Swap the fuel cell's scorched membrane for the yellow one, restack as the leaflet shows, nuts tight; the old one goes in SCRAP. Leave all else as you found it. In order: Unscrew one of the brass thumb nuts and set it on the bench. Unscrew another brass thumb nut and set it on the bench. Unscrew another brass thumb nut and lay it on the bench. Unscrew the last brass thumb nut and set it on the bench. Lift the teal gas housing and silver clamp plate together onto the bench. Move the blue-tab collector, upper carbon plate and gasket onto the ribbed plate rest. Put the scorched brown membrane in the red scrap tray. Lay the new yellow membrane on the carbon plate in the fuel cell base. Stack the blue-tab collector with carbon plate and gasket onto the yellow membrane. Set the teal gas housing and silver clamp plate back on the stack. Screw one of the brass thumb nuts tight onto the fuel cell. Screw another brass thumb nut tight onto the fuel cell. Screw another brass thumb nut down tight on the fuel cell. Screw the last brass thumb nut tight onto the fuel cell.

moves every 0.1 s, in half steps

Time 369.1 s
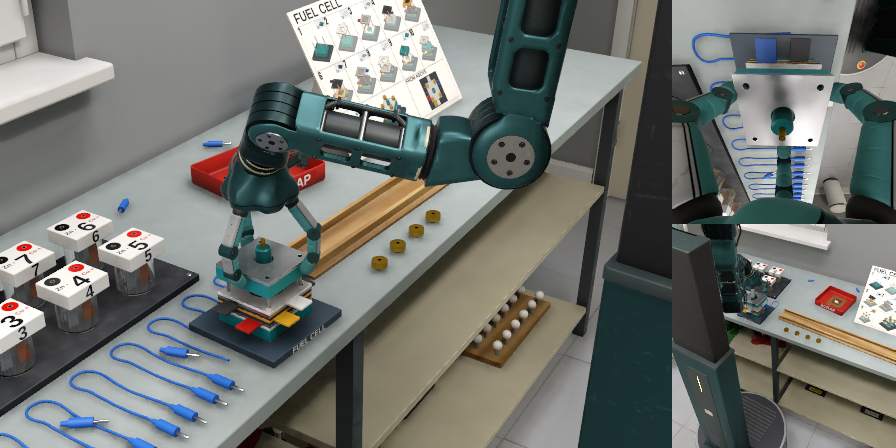C528 R474659521500600500542500409093t500441652i549528652m458524652e547607500

R497498501t501520499i478476496m509493499
Rt501520499i479476496m509493499
R496498500t501520499i480476496m509493499
R497498498t501520498i479476495m509493498
Rt501520499i479476496m509493498
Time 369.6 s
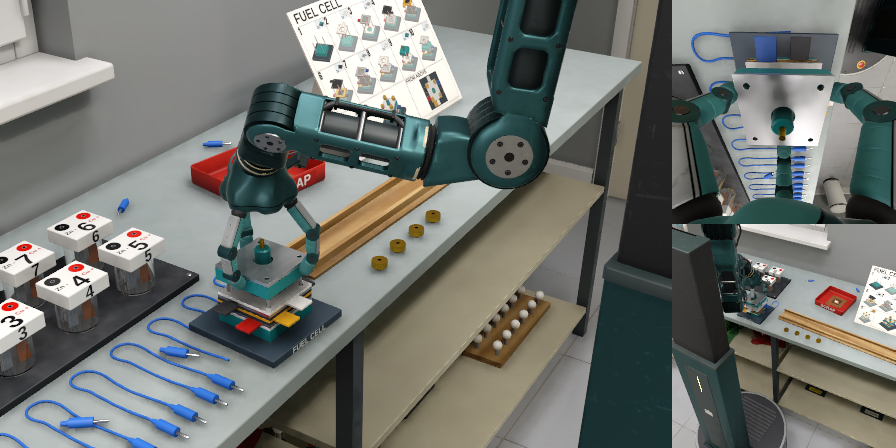C528 R474659520500600500542500409093t500441652i549528652m459524652e547607500

R500498500t501520499i479476496m509494498
Rt501520499i479476496m509494499
Rt501520498i478476495m509494498
Rt501520498i478476495m509494498
Rt501520498i479476495m509494498
Rt501519499i479476496m509494499
Rt501519499i479476496m509494499
Rt501520499i479476496m509494499
Rt501520498i479476495m509494498
R502500501t501520498i479476495m509494498
Rt501520498i479476495m509494498
Rt501519499i478476495m509494498
Rt501519499i479476495m509494498
Rt501519499i478476495m509494498
Rt501519499i478475495m509494499
Rt501519499i478475495m509494499
Rt501520499i478476495m509494499
Rt501519499i478476495
Rt501519499i478476495m509494498
R500500500t501520499i478475495m509494498
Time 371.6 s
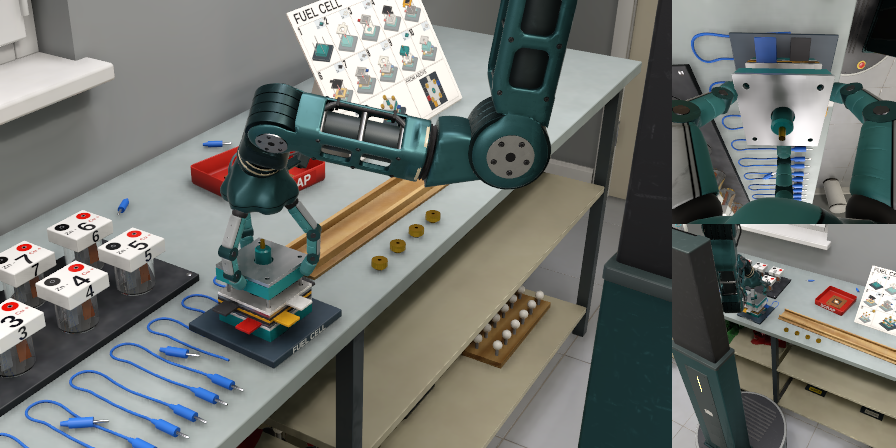C528 R474659520500600500542500409093t500441653i549528652m459524652e547607500

R500502500t501520499i478475495
Rt501520499i478475495
Rt501519499i478475495
Rt501519499i478475495
Rt501520499i478475495
Rt501520499i478475495
R500500500t501520499i478475495
R500508500t501520499i478476495
R500514500t501520499i478475495
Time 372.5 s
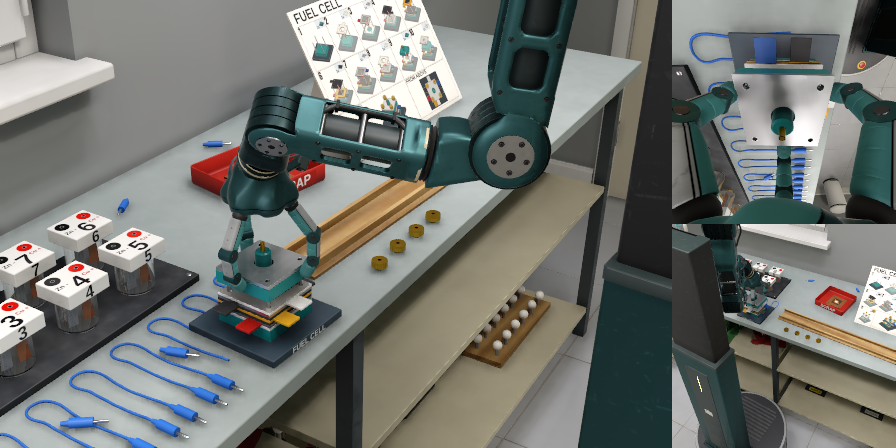C528 R474660520500600500542500409093t500441653i549528652m459524652e547607500

R500514500t501520499i478475495
R500512500t501519499i478476495
R500510500t501519499i478475495
R500508500t501520499i479476496
Rt501520499i478475495
